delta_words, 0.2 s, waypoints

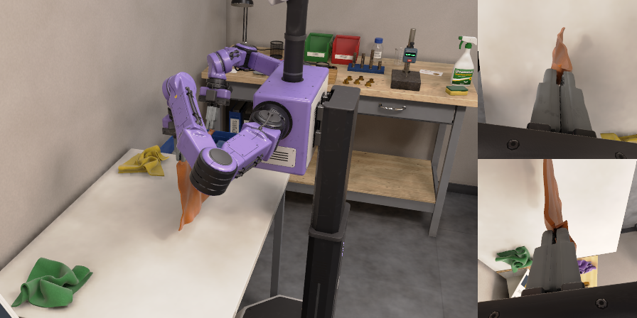R -83 687 1572, -13 91 -40, 95 0 -30, 2. L -155 686 1341, 0 100 0, -95 0 30, 5. Base. Camera 1159, 1 46 89, 100 -2 0

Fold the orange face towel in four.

R left 33 down 64 away 15 tipaway 0 close 2 L left 34 down 64 away 9 tipaway 0 open 2 B500500500
